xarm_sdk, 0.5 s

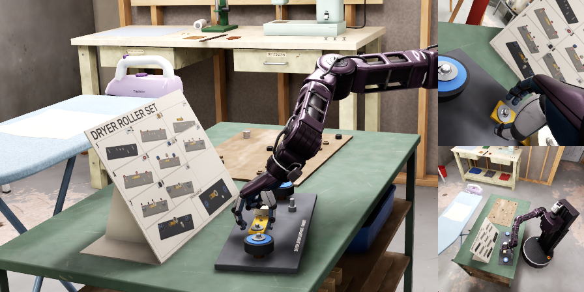R 619 26 42, 0 0 -100, 91 -42 0, 42, tips 13 12 105, 21 66 106, 5 67 105, -8 33 53, -18 33 48. Base. Camera 984 1396 609, -20 -94 -27, -97 22 -5
arm.set_servo_cartesian([619.4, 26.4, 41.5, -180.0, 0.1, 65.1])
arm.set_gripper_position(438)
arm.move_thumb(13.2, 12.3, 104.6)
arm.move_index(20.5, 66.4, 105.6)
arm.move_middle(4.9, 66.5, 104.9)
arm.move_ring(-8.0, 33.2, 53.2)
arm.move_little(-18.1, 32.8, 48.0)
base.move(0.0, 0.0, 0.0)

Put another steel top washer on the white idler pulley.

arm.set_servo_cartesian([612.7, -10.1, 89.7, -180.0, 0.1, 65.1])
arm.set_gripper_position(416)
arm.move_thumb(12.2, 13.2, 104.6)
arm.move_index(19.6, 65.6, 105.2)
arm.move_middle(4.9, 65.2, 105.0)
arm.move_ring(-8.0, 33.9, 54.4)
arm.move_little(-18.1, 32.8, 49.0)
base.move(0.1, 0.0, 0.0)
